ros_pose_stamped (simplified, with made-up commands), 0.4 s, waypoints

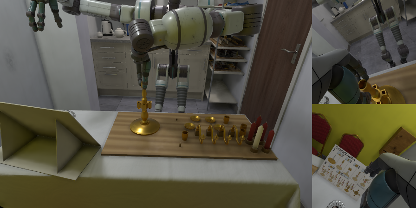R 605 -510 488, 0 0 -100, 100 0 0, 119, tips 21 -14 152, 30 130 154, 6 130 155. L 625 -84 254, 1 2 -100, 93 37 2, 29, tips 21 -33 153, 34 -84 155, 9 -83 154. Base. Camera 1419 96 565, -88 -14 -46, -16 99 1
right_pose: {position: {x: 0.6045, y: -0.5097, z: 0.4880}, orientation: {x: -0.707, y: -0.707, z: -0.001, w: 0.000}}
right_gripper: {position: 0.1190}
right_thumb: {thumb_x: 0.0213, thumb_y: -0.0136, thumb_z: 0.1519}
right_index: {index_x: 0.0299, index_y: 0.1296, index_z: 0.1536}
right_middle: {middle_x: 0.0057, middle_y: 0.1303, middle_z: 0.1545}
left_pose: {position: {x: 0.6245, y: -0.0838, z: 0.2538}, orientation: {x: -0.562, y: -0.827, z: -0.013, w: 0.001}}
left_gripper: {position: 0.0294}
left_thumb: {thumb_x: 0.0212, thumb_y: -0.0334, thumb_z: 0.1527}
left_index: {index_x: 0.0336, index_y: -0.0835, index_z: 0.1548}
left_middle: {middle_x: 0.0088, middle_y: -0.0829, middle_z: 0.1544}
base: {forward: 0.0000, left: 0.0000, turn_left: 0.000}

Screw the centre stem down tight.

right_pose: {position: {x: 0.6039, y: -0.5096, z: 0.4879}, orientation: {x: -0.707, y: -0.707, z: 0.001, w: 0.000}}
left_pose: {position: {x: 0.6233, y: -0.0812, z: 0.2540}, orientation: {x: -0.167, y: -0.986, z: -0.004, w: -0.003}}
left_gripper: {position: 0.0298}
left_thumb: {thumb_x: 0.0206, thumb_y: -0.0331, thumb_z: 0.1527}
left_index: {index_x: 0.0341, index_y: -0.0841, index_z: 0.1548}
left_middle: {middle_x: 0.0091, middle_y: -0.0832, middle_z: 0.1544}
base: {forward: 0.0001, left: 0.0001, turn_left: 0.000}
